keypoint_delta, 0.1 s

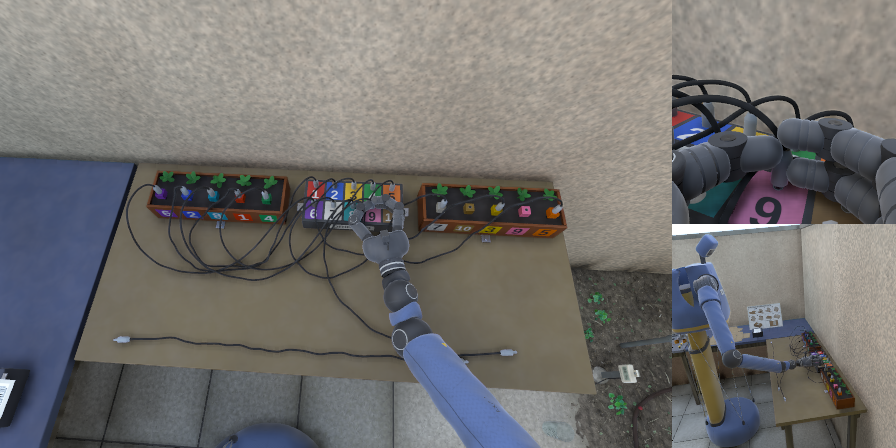R 86 844 441, -19 8 98, 98 -8 20, 0, tips 0 -13 159, 15 5 158, -15 13 160. Base. Camera 927, -1 91 41, 100 1 0

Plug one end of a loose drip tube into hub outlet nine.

R499515498501501499501501499t500514490i500492495m500486493 B500500500
